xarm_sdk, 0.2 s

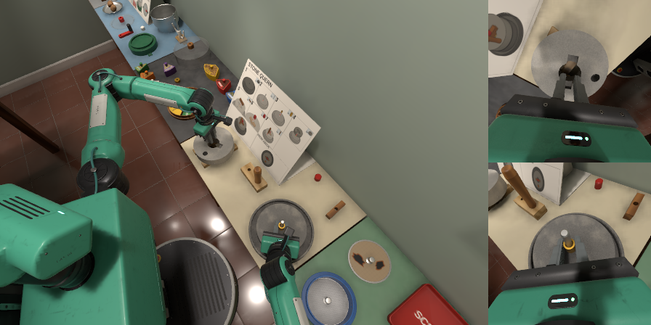R 534 13 75, 39 68 -62, 87 -50 0, 21. L 407 434 94, 0 0 -100, -76 -65 0, 16. Base. Camera 393 -180 924, 10 48 -87, 94 -32 -7
right.set_servo_cartesian([533.9, 13.1, 74.8, 179.8, -52.0, 60.3])
right.set_gripper_position(160)
left.set_servo_cartesian([407.4, 434.5, 93.8, 179.9, 0.0, -49.7])
left.set_gripper_position(125)
base.move(0.0, 0.0, 0.0)

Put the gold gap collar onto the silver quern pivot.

right.set_servo_cartesian([533.9, 12.6, 73.9, 179.8, -51.9, 60.3])
right.set_gripper_position(73)
left.set_servo_cartesian([407.4, 434.2, 93.9, 179.9, 0.1, -49.8])
base.move(-0.1, 0.0, 0.0)
